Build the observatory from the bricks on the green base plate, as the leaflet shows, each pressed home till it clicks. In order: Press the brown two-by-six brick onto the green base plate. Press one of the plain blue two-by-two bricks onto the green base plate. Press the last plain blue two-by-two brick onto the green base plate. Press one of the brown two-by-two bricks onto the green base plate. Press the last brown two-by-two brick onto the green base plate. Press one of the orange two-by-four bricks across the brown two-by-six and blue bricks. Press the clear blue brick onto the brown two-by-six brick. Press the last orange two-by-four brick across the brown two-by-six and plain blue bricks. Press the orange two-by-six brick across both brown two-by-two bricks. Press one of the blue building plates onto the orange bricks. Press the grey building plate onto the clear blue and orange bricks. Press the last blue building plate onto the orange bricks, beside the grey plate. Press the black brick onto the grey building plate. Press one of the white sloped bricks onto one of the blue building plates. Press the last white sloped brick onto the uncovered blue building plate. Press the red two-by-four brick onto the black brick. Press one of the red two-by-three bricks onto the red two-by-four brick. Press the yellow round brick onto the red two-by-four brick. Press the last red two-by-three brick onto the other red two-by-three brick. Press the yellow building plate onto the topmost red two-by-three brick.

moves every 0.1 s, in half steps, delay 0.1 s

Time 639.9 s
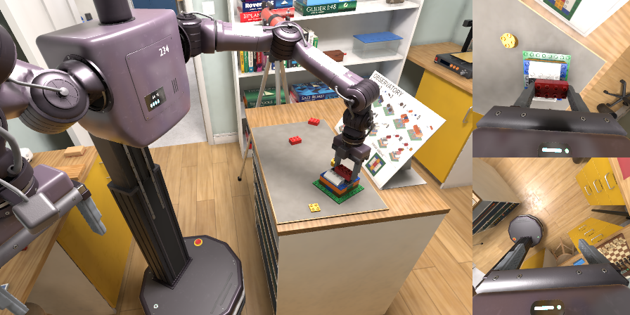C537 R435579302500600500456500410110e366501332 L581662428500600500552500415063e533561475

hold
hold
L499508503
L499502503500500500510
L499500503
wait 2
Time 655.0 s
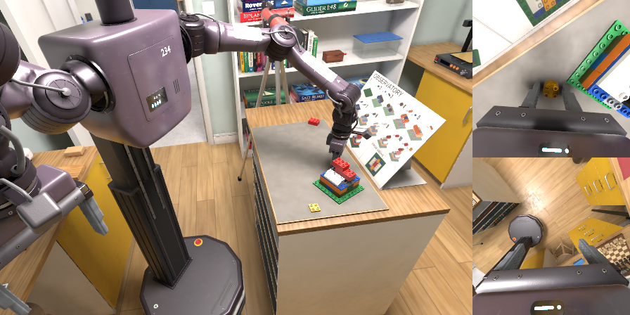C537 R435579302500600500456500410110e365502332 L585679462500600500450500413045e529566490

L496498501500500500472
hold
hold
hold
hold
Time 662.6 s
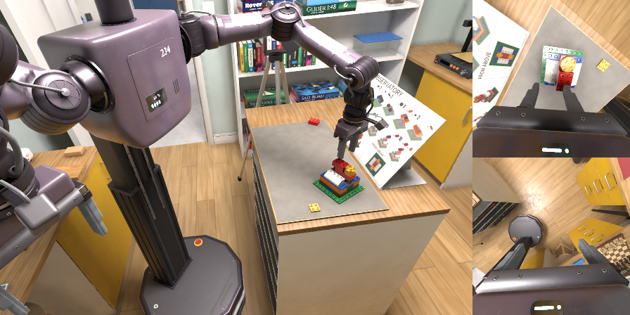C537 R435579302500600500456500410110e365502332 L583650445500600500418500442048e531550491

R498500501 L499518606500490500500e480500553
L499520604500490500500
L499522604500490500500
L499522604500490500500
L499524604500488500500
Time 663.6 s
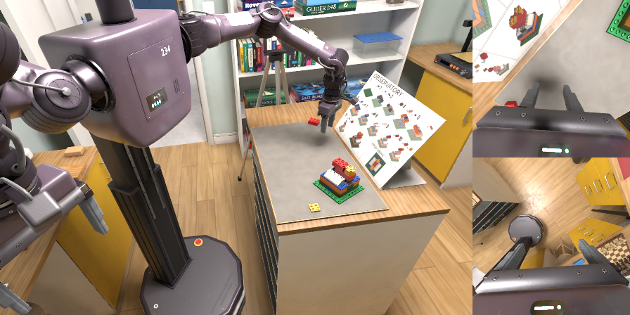C537 R435579302500600500456500410110e366502332 L583662503500600500432500427048e519555514

L500522601499490498500
L500522601501490497500
L499522599502490499500
L499520591500490500500
L498514570500492500500
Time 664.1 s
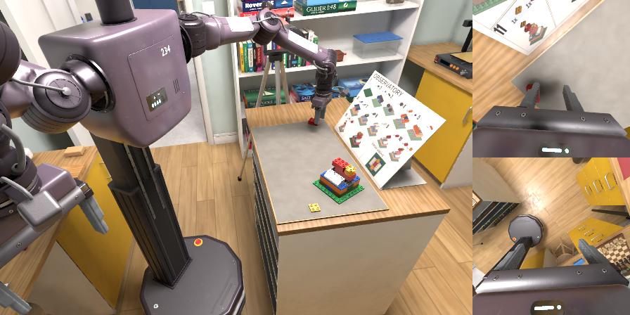C537 R435579303500600500456500410110e366502332 L584669532500600500440500420048e520563511

L499508549
L498504526
hold
L497496499501498497500
L497496499
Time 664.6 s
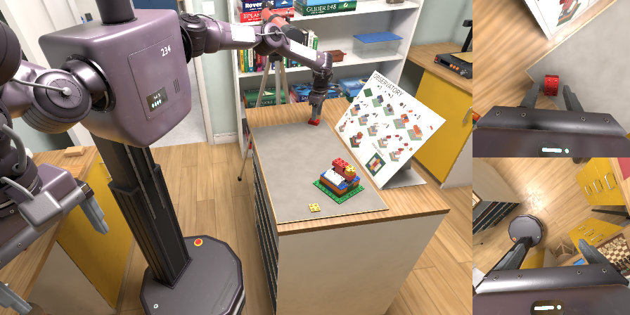C537 R435579303500600500456500410110e366502332 L584672541500600500442500419048e521567509

L496498499500500500500
L497498499
hold
hold
hold
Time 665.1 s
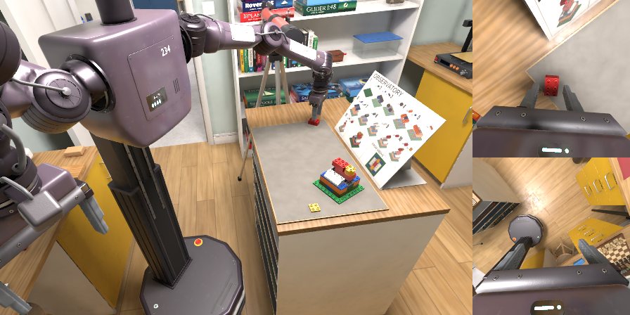C537 R435579303500600500456500410110e366502332 L584672541500600500442500418048e521568509

hold
L495496497
L494496496
hold
hold
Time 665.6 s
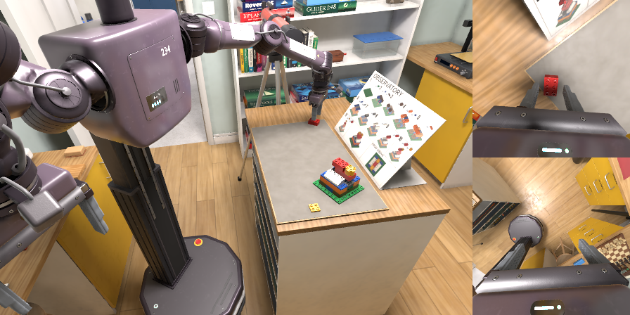C537 R435579303500600500456500410110e366502332 L583671541500600500442500418048e520567509

hold
L496506499
L493516498500498500500
L495524497
L497526499
L496522499
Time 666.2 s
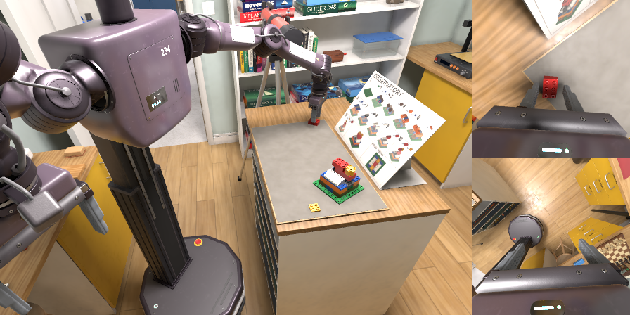C537 R435579303500600500456500410110e366502332 L583676541500600500443500418048e521572506

L496514499
L497506499
hold
hold
L497496499500500500469
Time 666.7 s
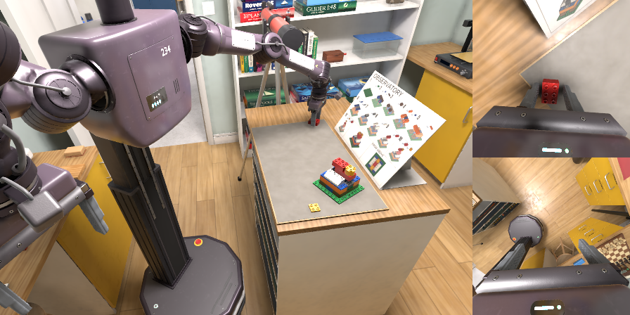C537 R435579303500600500456500410110e366502332 L583679541500600500443500418048e521575505

hold
hold
L495498497
hold
hold
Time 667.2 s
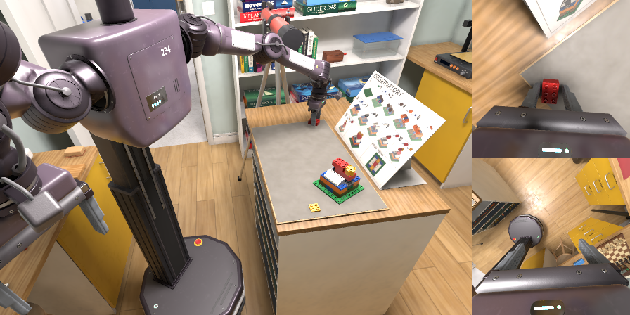C537 R435579303500600500456500410110e366502332 L583679540500600500443500418032e521575505

hold
hold
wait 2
L497494499
L497490499
L496482487500502500500
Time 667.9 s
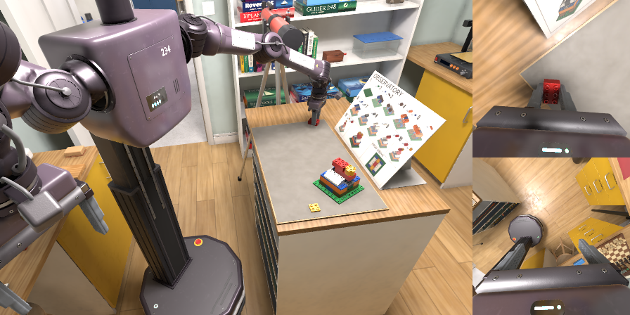C537 R435579303500600500456500410110e366502332 L583678540500600500443500418031e521574505

L494472470500504500500
L494466443500508500500
L490466419500510500500
L489466404500510500500
L490466400500510500500
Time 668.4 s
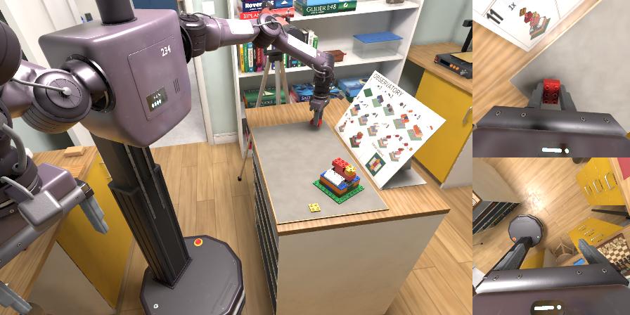C537 R435579303500600500456500410110e366502332 L582670524500600500437500422031e518560515

L489468398500512500500
L490468400498512501500
L490468400498510501500
L491468402500510500500
L491468402500512500500
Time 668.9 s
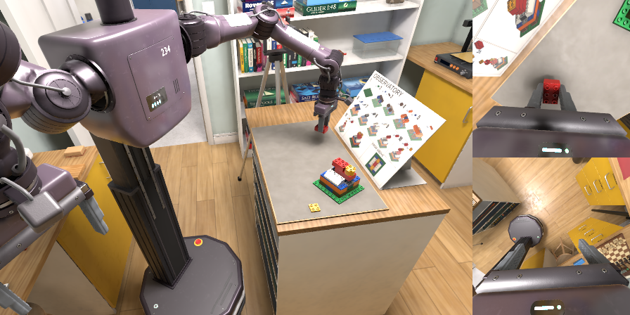C537 R435579303500600500456500410110e366502332 L580662496500600500429500429031e518555515

L490468400500512500500
L490468400500510500500
L492468399500512500500
L491468402500512500500
L491468402499510503500
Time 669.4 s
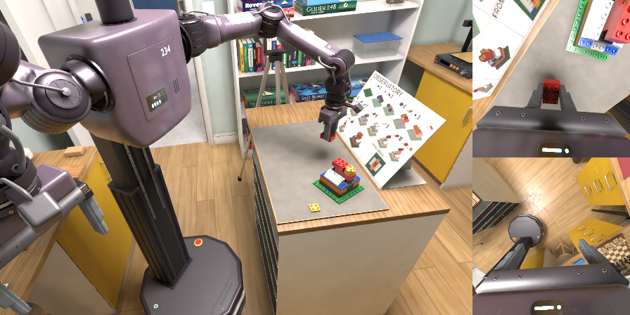C537 R435579302500600500456500410110e366502332 L579653468501600500422501438031e524553508

L491470402499510503500
L491472402500512500500e529486440
L492482406500512500500
L492492412500510500500
L493506433499506498500
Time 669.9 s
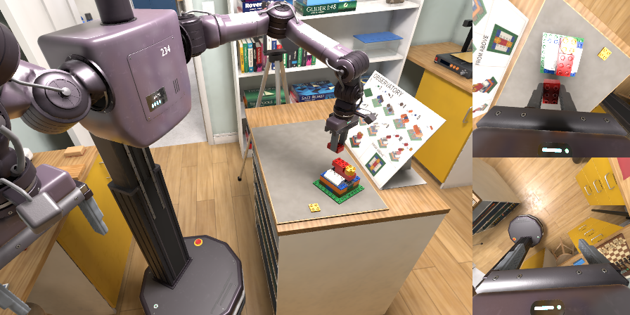C537 R435579302500600500456500410110e366502332 L577648441500600500416500446031e531551492

L494512458499504498500
L498508480
L499500496498502501500
hold
hold
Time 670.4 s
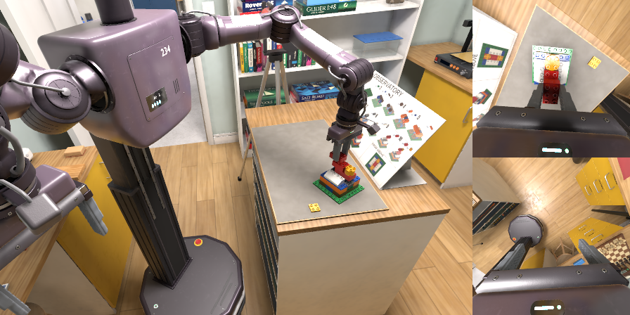C537 R435579302500600500456500410110e365502332 L576649435500600500414500448031e532552487

L498500501
L498500501
L499500503
L501502504
hold
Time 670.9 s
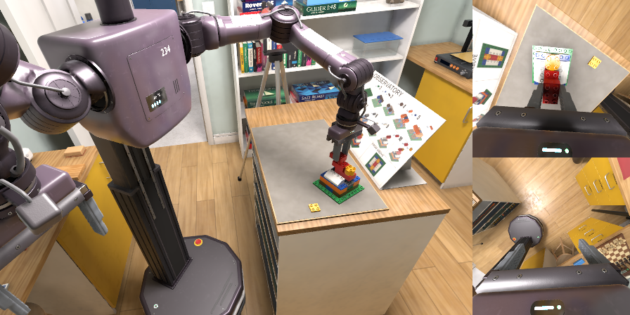C537 R435579302500600500456500410110e365502332 L577650435500600500414500448031e532552487

hold
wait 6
L497496503
hold
hold
hold
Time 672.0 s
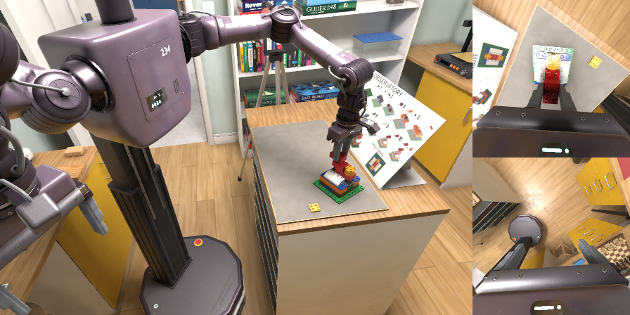C537 R435579302500600500456500410110e365502332 L577650435500600500414500448031e532552487

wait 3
L498502501
L500504500
L500506500
L498504501
L497502503
hold
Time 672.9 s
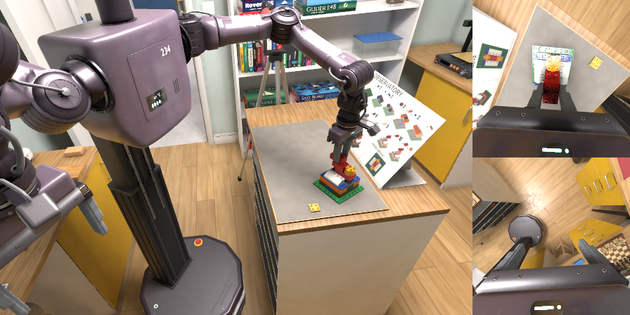C537 R435579302500600500456500410110e365502332 L577651435500600500414500448031e532552487

hold
L496500501
L498500501
L501500502
hold
L499502503
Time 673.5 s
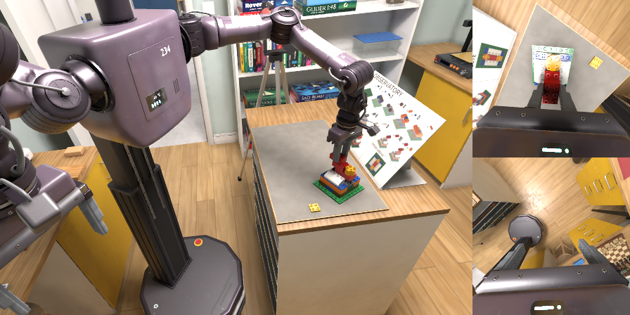C537 R435579302500600500456500410110e366502332 L577651435500600500414499448031e532553487

L498506501
L498512501
L499516503
L499516503
L499514503
hold
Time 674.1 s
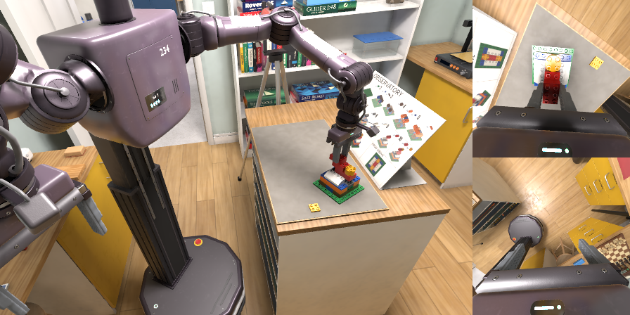C537 R435579302500600500456500410110e366502332 L577652435500600500414500448031e532553486

hold
L499506503
L499500503500500500510
L497498503
hold
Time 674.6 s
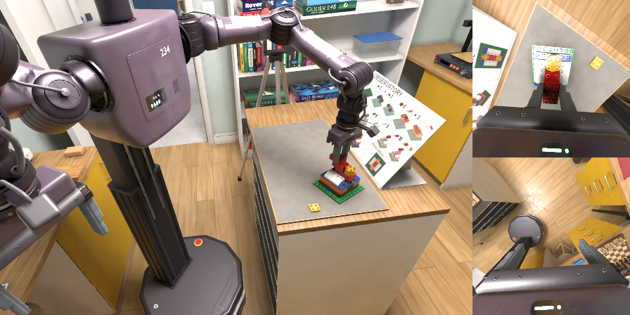C537 R435579302500600500456500410110e366502332 L577652435500600500414500448031e532553486

hold
hold
L498498501
L498496501
L498482501
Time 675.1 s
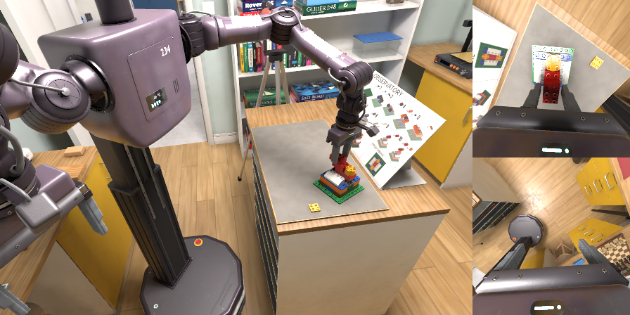C537 R435579302500600500456500410110e365502332 L577652435500600500414500448041e532553487

L497466499500502500507
L485460488500508500500
L470466472500514500500
L455486452500518500500
L444508440500520500500
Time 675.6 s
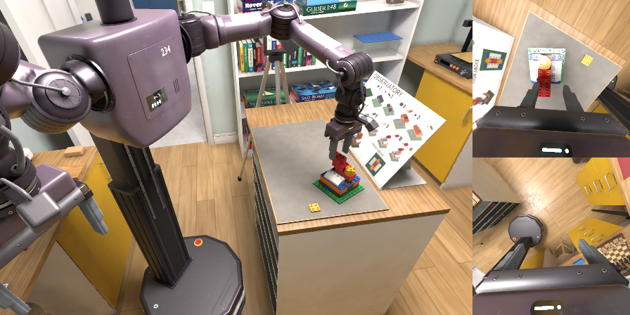C537 R435579302500600500456500410110e365502332 L571644429500600500410500457048e532549486

L444536440500522500500
L451558447500524500500
L456568456500524500500
L460572461500522500500
L460568463498520501500e500530456
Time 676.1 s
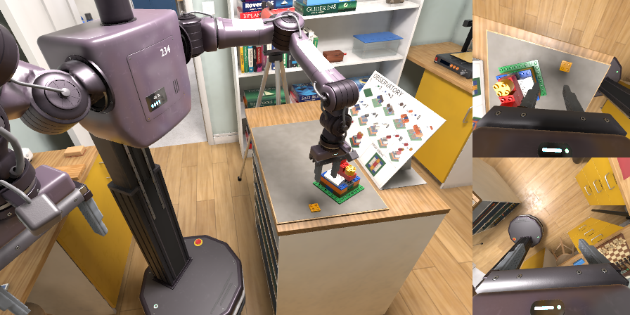C537 R435579302500600500456500410110e366502332 L558659414500600501403500477048e533557475

L465562465497520499500
L472548473499516498500
L480534484500510500500
L491516492
hold
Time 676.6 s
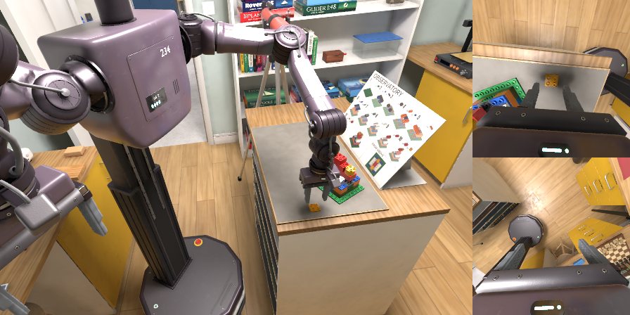C537 R435579302500600500456500410110e365502332 L552671407500600500401500490048e533563467

hold
hold
L499498503
L499500503500502500500
L499508503
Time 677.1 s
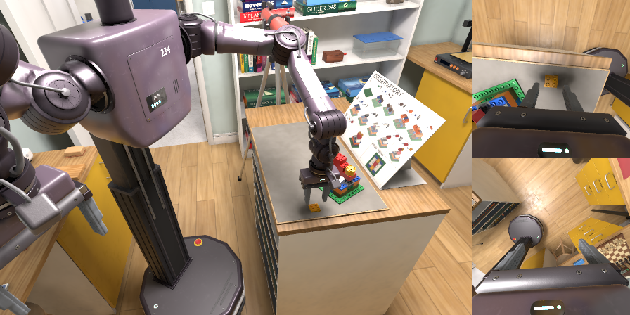C537 R435579302500600500456500410110e365502332 L552671407500600500400500490048e533563467

L499518503
L499530503
L499538503
L499530503
L497518503
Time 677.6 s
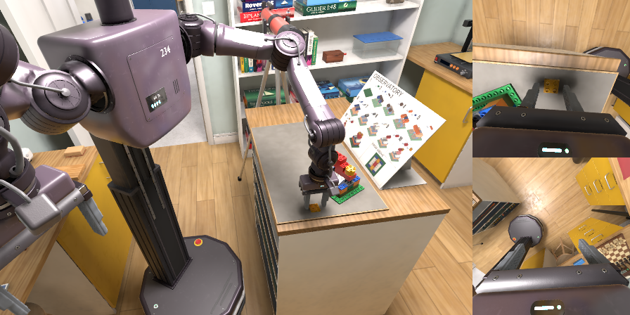C537 R435579302500600500456500410110e365502332 L552679407500600500400500490048e532567465

L499508503
hold
hold
L499498503500500500469
hold
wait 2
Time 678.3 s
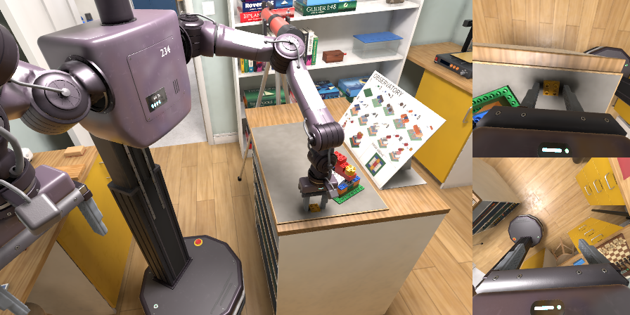C537 R435579302500600500456500410110e365502332 L552680407500600500400500490044e532568464

hold
hold
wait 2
L499496503
L499492503498498501500
L503480508497494499500
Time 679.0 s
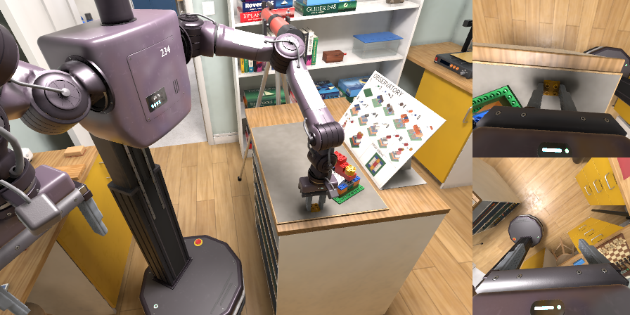C537 R435579302500600500456500410110e365502332 L552680407500600500401500490031e532567465

L509464514499492498500
L517448526500488500500
L523436537501484502500
L530428545501480502500
L533424550500478500500
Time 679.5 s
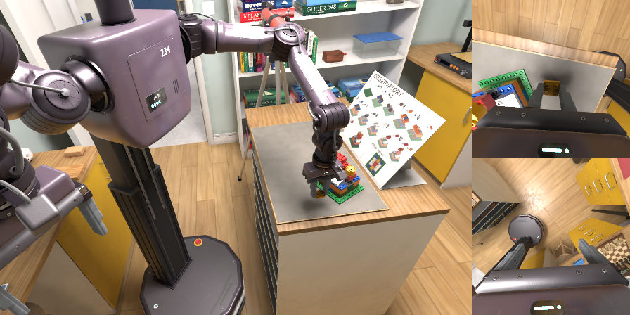C537 R435579302500600500456500410110e365502332 L557665415500600500403500477031e533559475

L533424550500478500500
L533424550501480502500
L535430547500480500500
L535442547500480500500
L537466555502482499500
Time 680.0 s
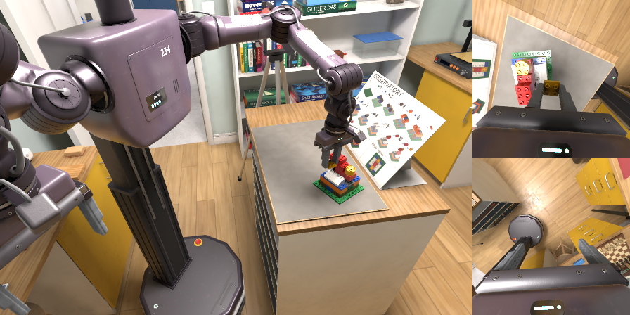C537 R435579302500600500456500410110e365502332 L567646428500600500409500457031e532551488

L540488558500482500500e494488519
L533506550500486500500e497496511
L521512533500490500500
L509512516
hold
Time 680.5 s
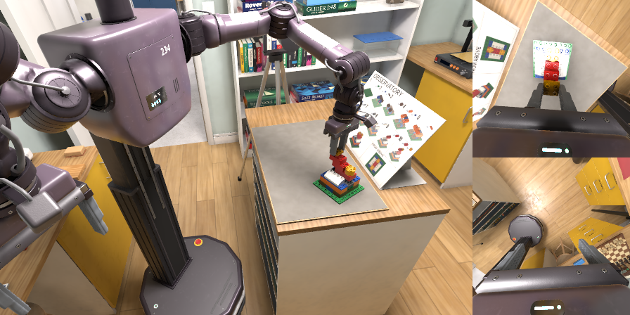C537 R435579302500600500456500410110e365501332 L575646439500600500415500447031e530550492

hold
hold
hold
hold
hold
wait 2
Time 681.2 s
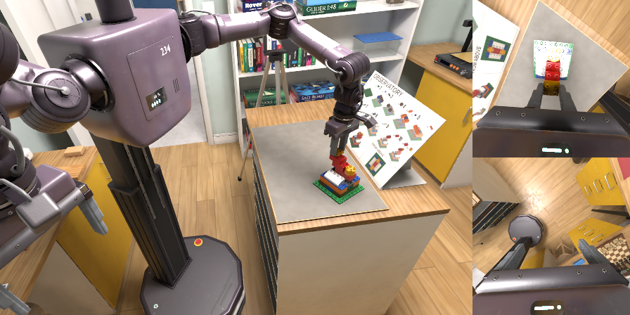C537 R435579302500600500456500410110e365501332 L575646439500600500415500447031e531550492

L496502501
L496504501
L499506503
L499504503
hold
L497500503
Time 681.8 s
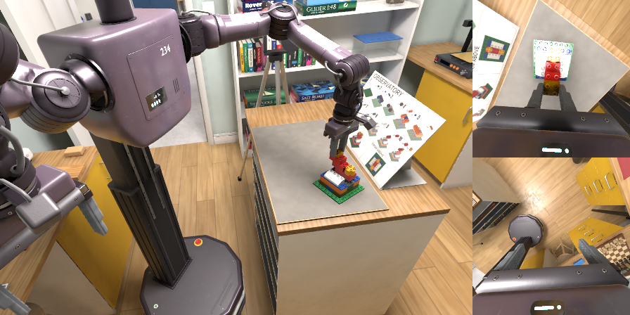C537 R435579302500600500456500410110e365501332 L575648439500600500415500448031e531551492

L496500501
L497500499
L498500501
L500500500
hold
L498500501
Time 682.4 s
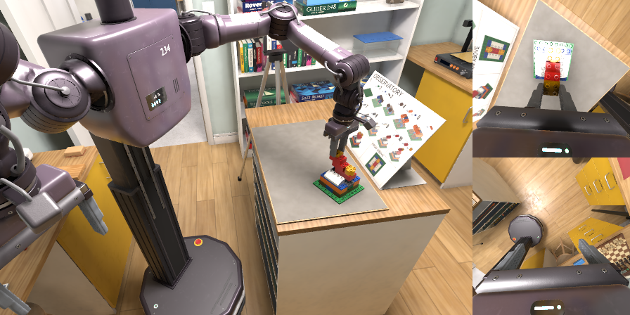C537 R435579302500600500456500410110e365501332 L575648439500600500415500448031e531551491

L498502501
L500506500
L499508498
L499510498
L499512498
hold
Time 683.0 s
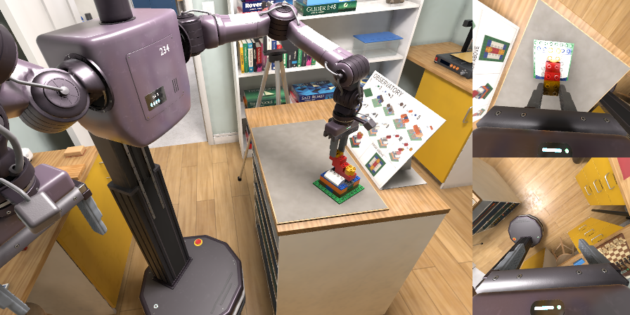C537 R435579302500600500456500410110e366501332 L575648439500600500415500447031e531551491

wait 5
L499508498
L499510498
hold
hold
L498504501
L499500503500500500510
L499498503
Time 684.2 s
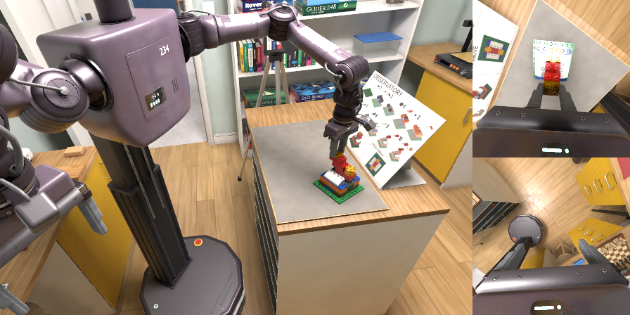C537 R435579302500600500456500410110e366501331 L575648439500600500415500447031e531551491

hold
hold
L496496501
L496486501
L494478502499500498529
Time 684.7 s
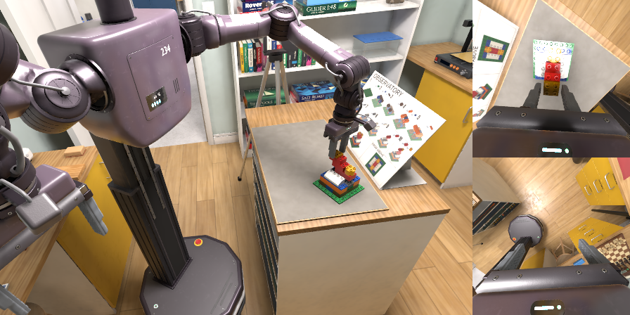C537 R435579302500600500456500410110e365501332 L575648439500600500415500448041e531551491

L475472506
L451472512
L428476518
L410480521e478480547
L404484521e476480548
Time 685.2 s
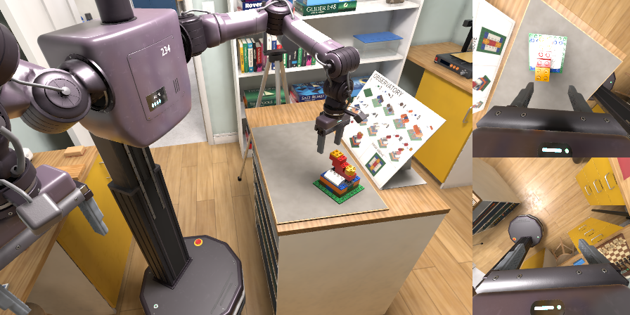C537 R435579302500600500456500410110e365502332 L562641441501600500415501447070e526547503

L404486521e476494542
L408488522501500502500e476502542
L418488519e478504535
L435490515e483502525
L453494509e490500514
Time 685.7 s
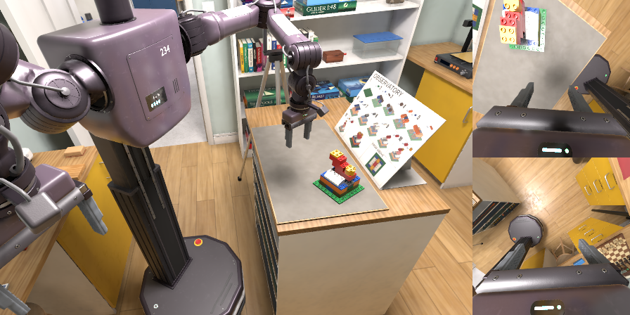C537 R435579302500600500456500410110e366502332 L538638446501600500415500447070e519546514

L475496506
hold
L498500501
hold
hold
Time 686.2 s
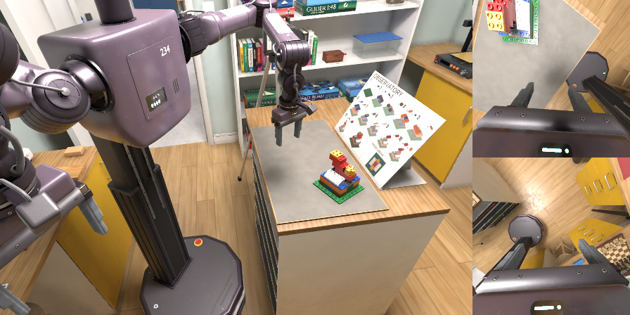C537 R435579302500600500456500410110e366502332 L534637447500600500415500447070e518546515

hold
hold
hold
hold
hold
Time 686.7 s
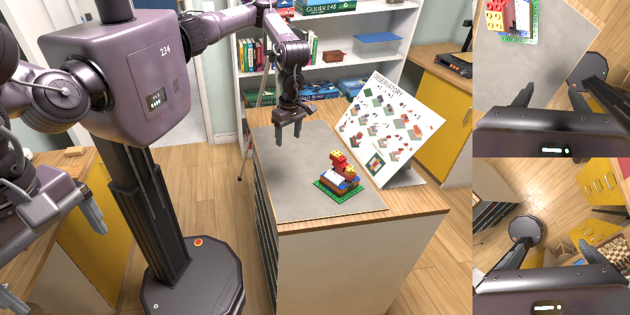C537 R435579302500600500456500410110e366502332 L534637447500600500415500447070e518546515

hold
hold
hold
hold
hold
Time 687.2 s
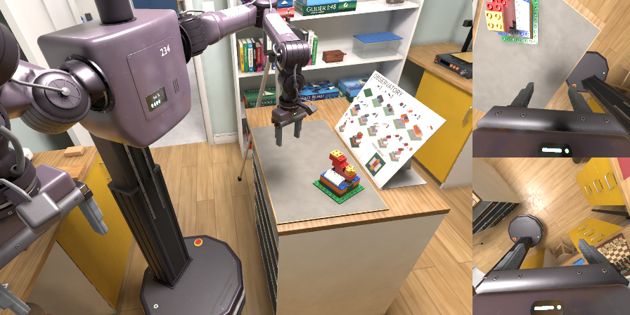C537 R435579302500600500456500410110e366502332 L534637447500600500415500447070e518546515

done
